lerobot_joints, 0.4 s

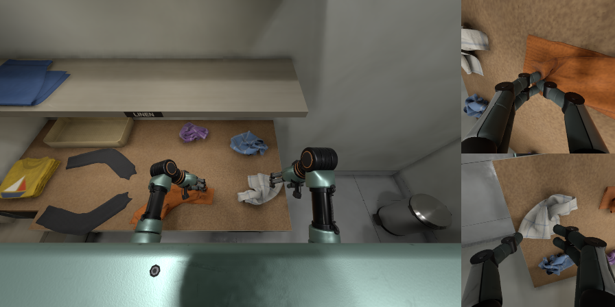R joints -7 1 122 12 -109 -80, 381 -201 972, 9 17 -98, 9 98 18, 49, tips 0 -34 146, 12 32 146, -12 32 146. L joints -2 1 89 28 -84 -86, 414 136 843, 5 -45 -89, -10 89 -45, 0, tips 0 6 146, 12 -4 147, -12 -3 146. Torso joints 871. Base. Head 0 58. Camera 121 0 1618, 53 0 -85, 0 -100 0
{"right_j1.pos": -7.1, "right_j2.pos": 1.2, "right_j3.pos": 121.7, "right_j4.pos": 11.8, "right_j5.pos": -109.1, "right_j6.pos": -79.6, "right_grip.pos": 39, "right_thumb_x.pos": 0.0, "right_thumb_y.pos": -33.9, "right_thumb_z.pos": 145.9, "right_index_x.pos": 11.5, "right_index_y.pos": 31.8, "right_index_z.pos": 146.4, "right_middle_x.pos": -11.5, "right_middle_y.pos": 32.1, "right_middle_z.pos": 146.4, "left_j1.pos": -2.2, "left_j2.pos": 0.6, "left_j3.pos": 89.2, "left_j4.pos": 27.5, "left_j5.pos": -84.4, "left_j6.pos": -85.6, "left_grip.pos": 0, "left_thumb_x.pos": 0.0, "left_thumb_y.pos": 5.7, "left_thumb_z.pos": 145.7, "left_index_x.pos": 11.5, "left_index_y.pos": -3.5, "left_index_z.pos": 147.4, "left_middle_x.pos": -11.5, "left_middle_y.pos": -3.2, "left_middle_z.pos": 146.3, "t1.pos": 870.7, "forward.pos": 0.0, "left.pos": 0.0, "turn_left.pos": 0.0, "pan.pos": 0.0, "tilt.pos": 58.0}

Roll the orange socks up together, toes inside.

{"right_j1.pos": -7.1, "right_j2.pos": 1.3, "right_j3.pos": 121.7, "right_j4.pos": 11.8, "right_j5.pos": -109.1, "right_j6.pos": -79.5, "right_grip.pos": 39, "right_thumb_x.pos": 0.0, "right_thumb_y.pos": -33.6, "right_thumb_z.pos": 145.9, "right_index_x.pos": 11.5, "right_index_y.pos": 32.2, "right_index_z.pos": 146.2, "right_middle_x.pos": -11.5, "right_middle_y.pos": 32.8, "right_middle_z.pos": 146.1, "left_j1.pos": -2.4, "left_j2.pos": 0.1, "left_j3.pos": 87.9, "left_j4.pos": 30.2, "left_j5.pos": -86.0, "left_j6.pos": -91.4, "left_grip.pos": 0, "left_thumb_x.pos": 0.0, "left_thumb_y.pos": -20.2, "left_thumb_z.pos": 129.6, "left_index_x.pos": 11.5, "left_index_y.pos": 18.9, "left_index_z.pos": 134.8, "left_middle_x.pos": -11.5, "left_middle_y.pos": 14.8, "left_middle_z.pos": 136.3, "t1.pos": 870.7, "forward.pos": 0.0, "left.pos": -0.2, "turn_left.pos": 0.0, "pan.pos": 0.0, "tilt.pos": 57.9}
